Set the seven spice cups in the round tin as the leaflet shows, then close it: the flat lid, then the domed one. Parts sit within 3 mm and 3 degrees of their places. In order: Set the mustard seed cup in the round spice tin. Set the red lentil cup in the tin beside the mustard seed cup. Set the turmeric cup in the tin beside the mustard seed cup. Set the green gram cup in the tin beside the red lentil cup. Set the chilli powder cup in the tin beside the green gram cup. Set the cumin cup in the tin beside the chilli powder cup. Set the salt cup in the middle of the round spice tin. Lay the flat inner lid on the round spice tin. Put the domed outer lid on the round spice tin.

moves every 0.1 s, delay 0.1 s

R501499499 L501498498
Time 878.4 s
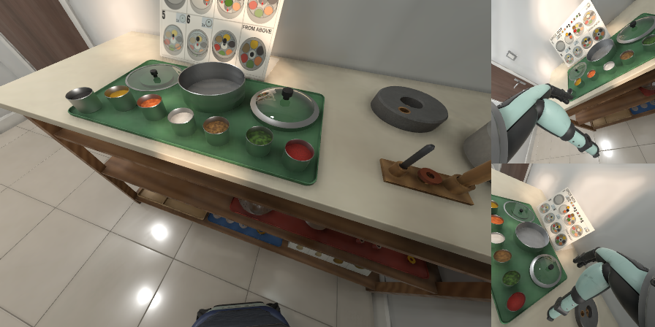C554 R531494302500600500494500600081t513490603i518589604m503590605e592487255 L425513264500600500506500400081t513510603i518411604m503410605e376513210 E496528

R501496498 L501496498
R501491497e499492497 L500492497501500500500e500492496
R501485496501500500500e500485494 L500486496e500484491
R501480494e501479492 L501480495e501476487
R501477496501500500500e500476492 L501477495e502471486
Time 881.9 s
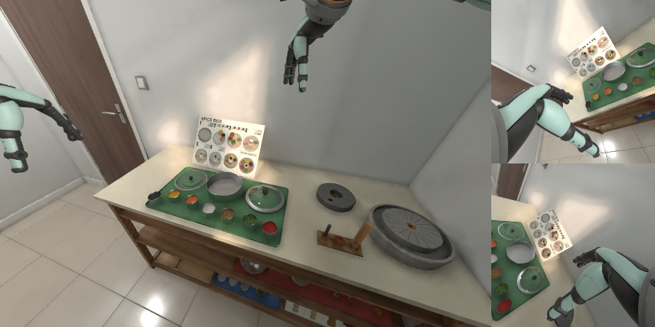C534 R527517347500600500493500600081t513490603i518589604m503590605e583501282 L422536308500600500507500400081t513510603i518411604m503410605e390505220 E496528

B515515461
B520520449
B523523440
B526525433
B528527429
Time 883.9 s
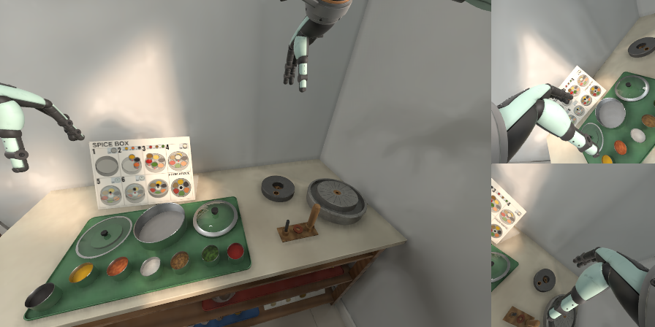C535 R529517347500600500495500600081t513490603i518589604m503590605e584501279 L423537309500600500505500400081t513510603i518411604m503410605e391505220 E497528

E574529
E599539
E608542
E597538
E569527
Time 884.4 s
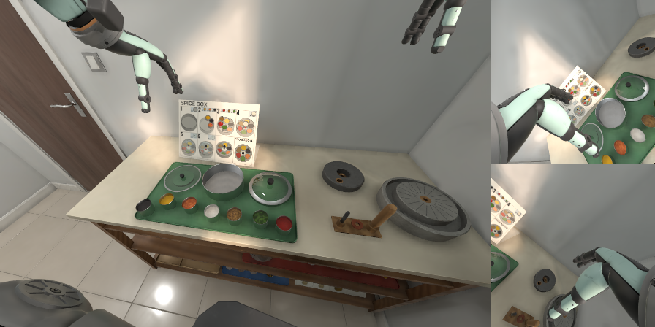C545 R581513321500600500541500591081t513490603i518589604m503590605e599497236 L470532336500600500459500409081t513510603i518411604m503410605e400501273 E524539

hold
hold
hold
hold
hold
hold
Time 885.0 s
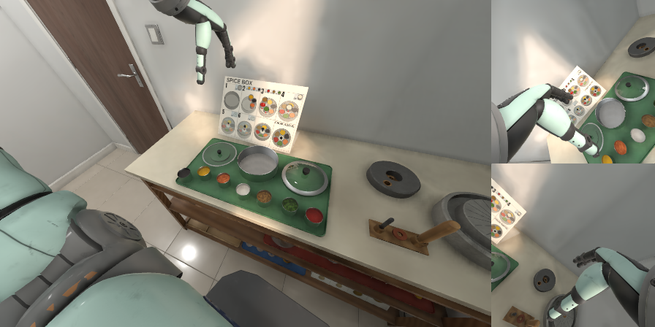C547 R593512310500600500553500585081t513490603i518589604m503590605e600496224 L485531340500600500447500415081t513510603i518411604m503410605e407500286 E532542

hold
Lm500501500
Li498500500m500516499
Li497500500m500537488
Li496500500m501548468
Li497500500m502538463
Li498500500m502518471
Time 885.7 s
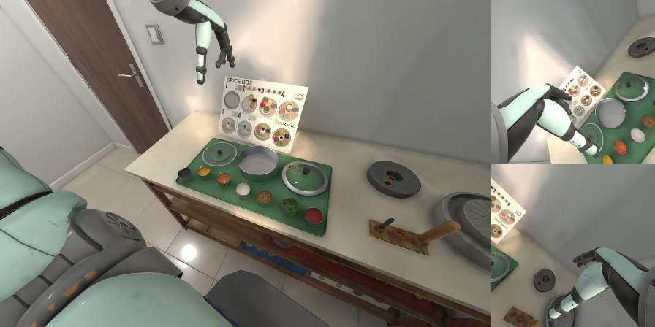C547 R593512310500600500553500585081t513490603i518589604m503590605e600496224 L485531340500600500447500415066t513510603i515411604m504453587e407500286 E532542

hold
Lm500502494
Lm500501496
L500500500
L499507505499501500500
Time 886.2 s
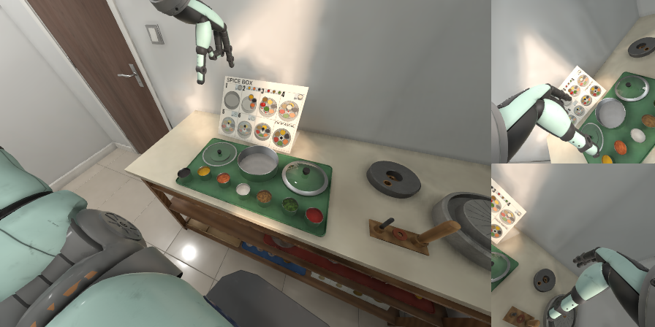C547 R593512310500600500553500585081t513490603i518589604m503590605e600496224 L485532340500600500447500415061t513511603i513411604m505464563e407500286 E532542

L496520512498503500500e494515519
L493533521498504499500e489528530
L487546528497503498500e485538532
L479557532497502498500e480549529
L469564531498500497500
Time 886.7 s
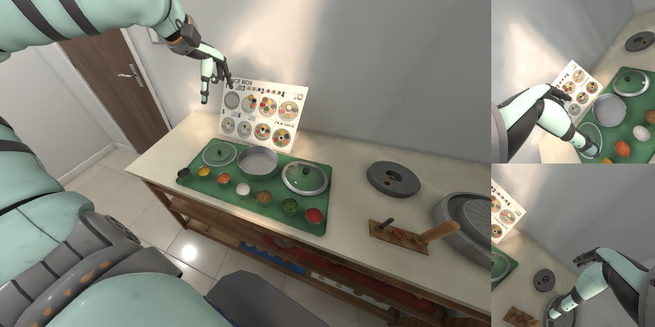C547 R593512310500600500553500585081t513490603i518589604m503590605e600496224 L479553353502600495443497418061t513511603i513411604m505464563e400517300 E532542

L458568527499496496500e468565507
L447569520501492497500e467564492
L435565513502488499500e467557476
L431558505503487502500e470546465
L432548497503487504500e477533462
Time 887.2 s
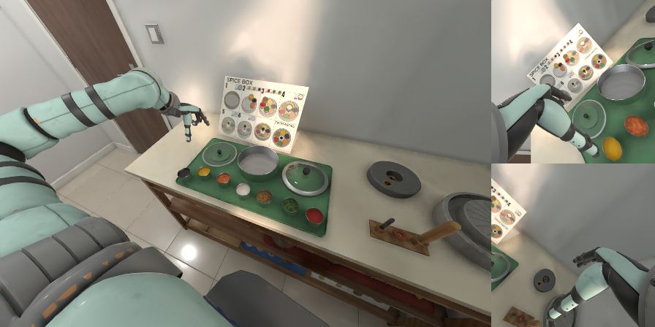C547 R593512310500600500553500585081t513490603i518589604m503590605e600496223 L449591364507600496456500410061t513511603i513411604m505464563e382551293 E532542

L440536492503488506500e482523463
L455523492502491506500e488514471
L474512494501495504500e495505485
L491503497
hold
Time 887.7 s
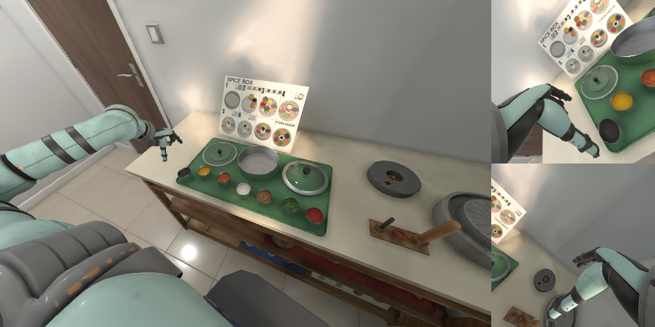C547 R593511310500600500553500585081t513490603i518589604m503590605e600496224 L427602361500600500469500405061t513511603i513411604m505464563e376558279 E532542

L501498499
hold
hold
hold
L501497498
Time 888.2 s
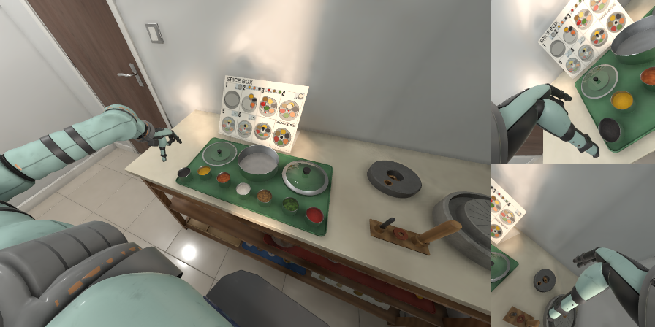C547 R593511310500600500553500585081t513490603i518589604m503590605e600496224 L427602361500600500469500405061t513511603i513411604m505464563e376558279 E532542

L501496498
hold
hold
hold
L501500498500499500500t500495501i500505501
L501505498
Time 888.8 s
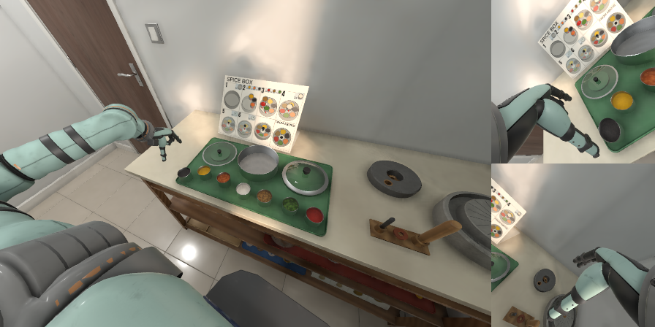C547 R593511310500600500553500585081t513490603i518589604m503590605e600496224 L427602361500600499470499405059t513510603i513412604m505464563e376557279 E532542

L500515499501499500500
L500525499501498500500t500496501i500504501
L500532498500497500500t500498500i500502500
L500536498500497500500t500498500
L501536499500497500500
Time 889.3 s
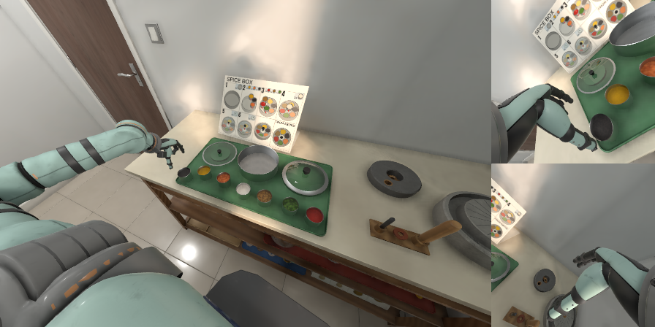C547 R593511310500600500553500585081t513490603i518589604m503590605e600496224 L427618361500600500474500404050t513504605i513418605m505464563e377562280 E532542

L501532499500497500500
L500522498i499500500
L500512498
L500504498
L500500499
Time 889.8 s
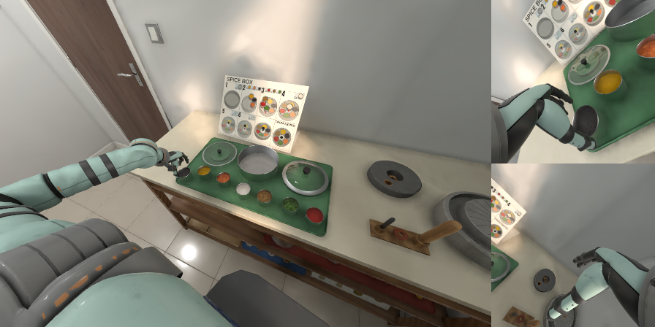C547 R593511310500600500553500585081t513490603i518589604m503590605e600496224 L427629361500600500476500403050t513503604i512418605m505464563e378568281 E532542

hold
hold
hold
L500504498t499494500i500507500
L500510497t499488500i500512500
L500509498t500488500i500513500
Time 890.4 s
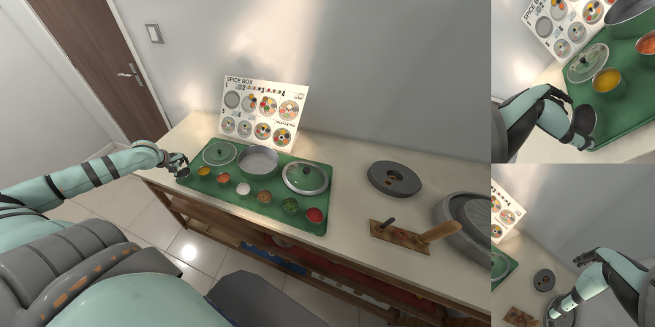C547 R593511310500600500553500585081t513490603i518589604m503590605e600496224 L427632360500600500476500403042t512499605i512424605m505464563e378570281 E532542

L500506499t500488500i500512500
L500503499t500494500i500505500
Lt500497500m500500499
Lt501493500i501508500m500500498
L500498499t501489499i501512499m500500497
L501493499
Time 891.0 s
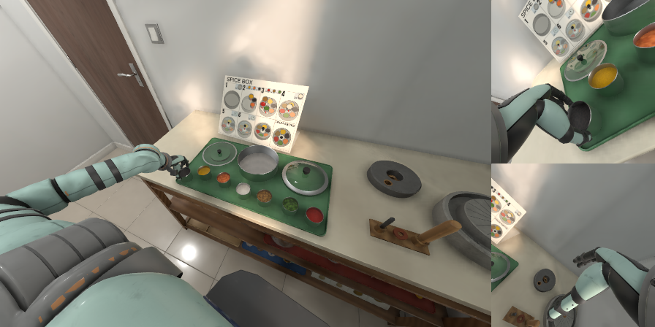C547 R593511310500600500553500585081t513490603i518589604m503590605e600496224 L427634361500600500476500403033t512493604i512430605m505464562e378572281 E532542

L503486499t500488499i501513499m500500497
L513473500500499500500m500500497
L526462503501498500500
L543467506500498500500m500500497
L557478508500497500500e521491545
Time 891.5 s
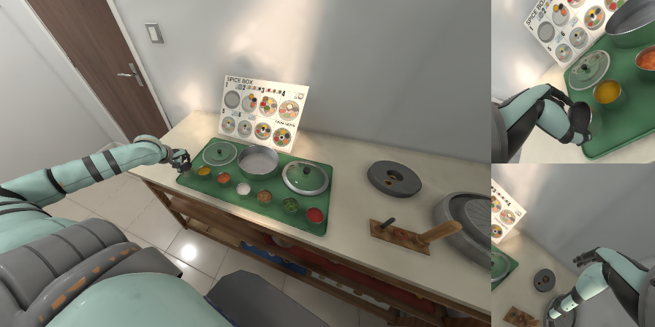C547 R593511310500600500553500585081t513490603i518589604m503590605e600496224 L436622362500600500478500402033t512493604i512431605m505464558e381564289 E532542

L562488510500496500500e529508548
L564494511500496499500m500500498e536526546
L565497511500497499500
L566498509500497499500
L563498508501497499500m500499498
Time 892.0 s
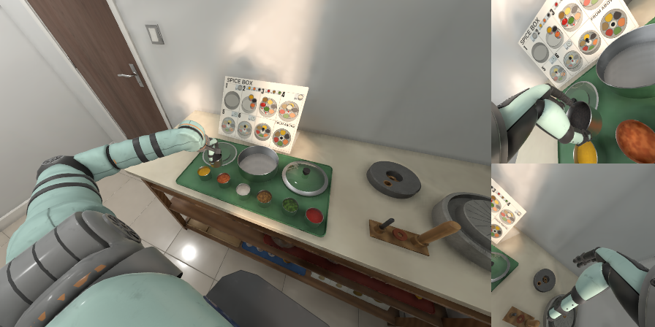C547 R593512310500600500553500585081t513490603i518589604m503590605e600496223 L466619368500600500485500401033t512493604i512431605m505464555e396574309 E532542

L557497507501498500500
L541498505
L524499502
L510498500501499499500
hold
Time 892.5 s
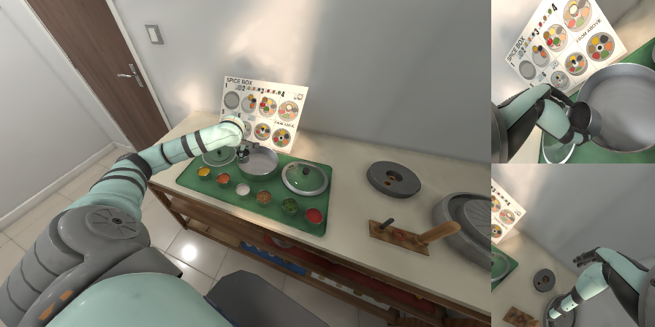C547 R593512310500600500553500585081t513490603i518589604m503590605e599496223 L492619372499600500488500401033t512493604i512431605m505463553e420585322 E532542

hold
hold
L500499499
hold
hold
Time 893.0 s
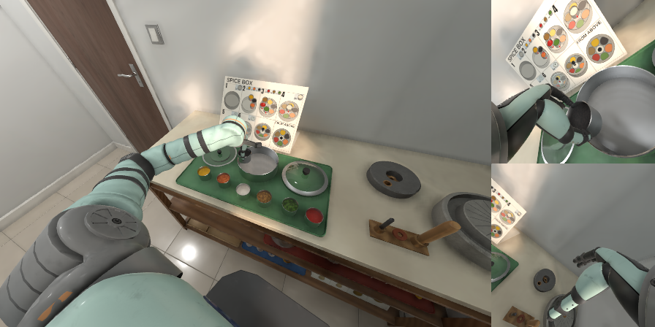C547 R593512310500600500553500585081t513490603i518589604m503590605e600496223 L493619372500600501489501401033t512493604i512431605m505463553e420585322 E532542

hold
hold
L499498498
hold
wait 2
L499500499500500499500
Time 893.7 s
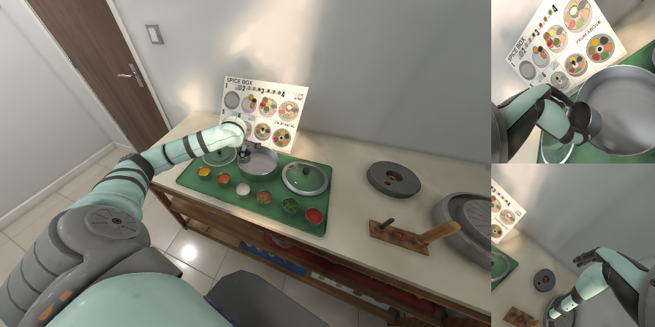C547 R593512310500600500553500585081t513490603i518589604m503590605e600496223 L492619372500600501489501401033t512493604i512431605m505463553e420585322 E532542

L499504499
L500512499
L500519499
L500521499
L500521498
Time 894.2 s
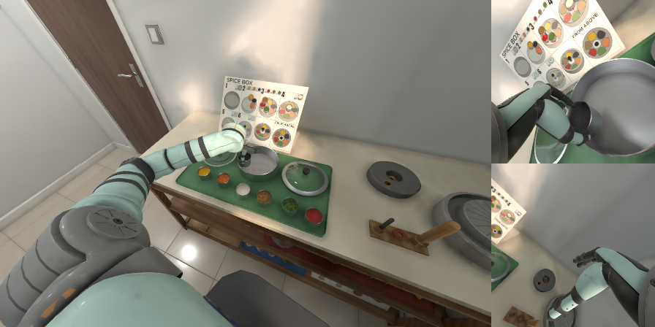C547 R593512310500600500553500585081t513490603i518589604m503590605e600496223 L492628372501600500489500401033t512493604i512431605m505463553e420589320 E532542

L500517498
L500510499
L500504499
hold
hold
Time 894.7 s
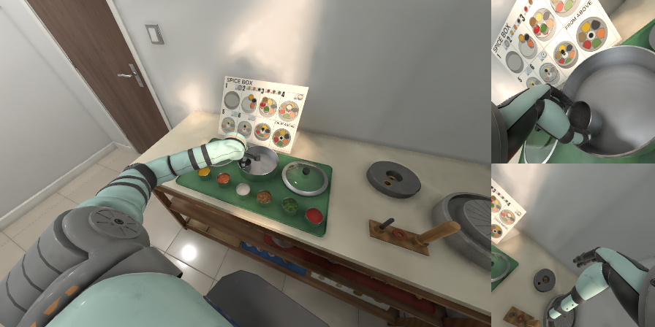C547 R593512310500600500553500585081t513490603i518589604m503590605e600496223 L492634372501600500489501401033t512493604i512431605m505463553e420592319 E532542

L500499499t500491499i501510499
Lt500497500i500503500
Lt500501500i500499500
Lt500501500i500498500
Lt500502500i500498500
L499498499t500502500i500498500
L500493499t500505500i500494500m500500501
L500487498t500509500i500490500m500501505
L500481498m500501506
L499478497499501500500t501505500m500501506
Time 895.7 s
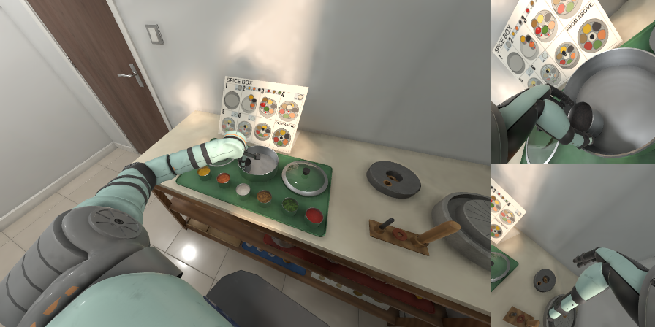C547 R593512310500600500553500585081t513490603i518589604m503590605e600496223 L492630372501600500489501401046t512501604i512421605m505463555e419590320 E532542

L494483493499504500500m500500505
L487491487500508500500i501499500
L475497477500515500500
L466500469500521500500m500500501
L463504465500523500500
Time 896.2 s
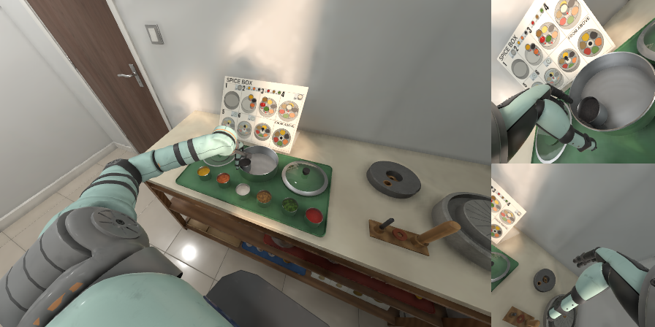C547 R593512310500600500553500585081t513490603i518589604m503590605e600496223 L484625364501600500472500404050t513504604i513418605m505464561e403582313 E532542

L466508466500522501500
L476509475500516501500
L486507486499509500500
L494504494499504500500
hold
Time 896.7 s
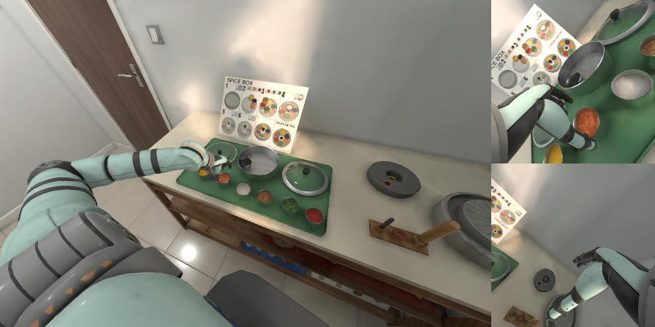C547 R593512310500600500553500585081t513490603i518589604m503590605e600496224 L471630352500600500445500417050t513504604i513418605m505464562e391571303 E532542

hold
hold
hold
hold
L500504498t500496500i500503500
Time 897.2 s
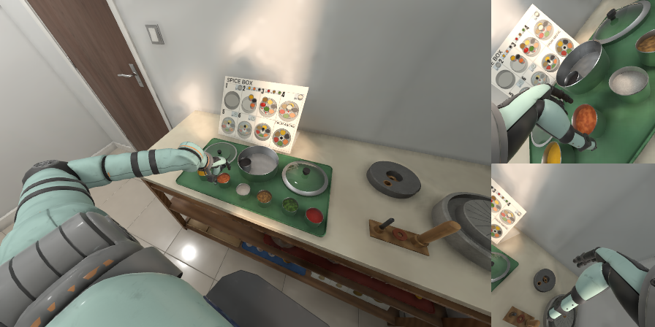C547 R593512310500600500553500585081t513490603i518589604m503590605e600496224 L470630352500600499444500417050t513504604i513418605m505464562e390571303 E532542

L500510498t500491500i500508500
L500510498t500487500i500512500
L500506499t500488500i500511500
L500502499t500488500i500511500
Lt500499500i500501500
